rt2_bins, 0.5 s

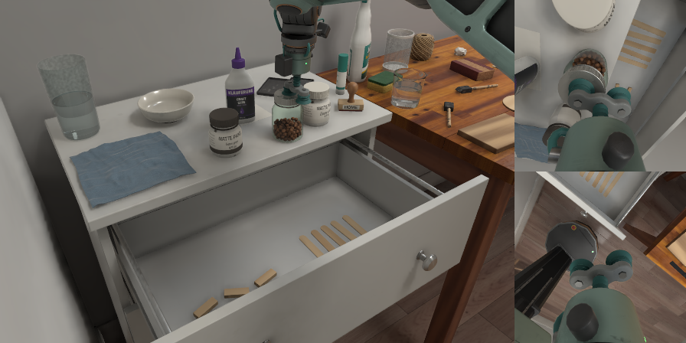R 449 37 1180, 4 12 -99, 93 -36 0, 40. L 707 322 1067, 2 1 -100, -94 -34 -2, 0. Camera -71 596 1443, 80 -19 -57, -25 -97 -3

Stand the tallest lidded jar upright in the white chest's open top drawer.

0 128 128 128 128 128 128 0 90 123 160 127 129 128 255
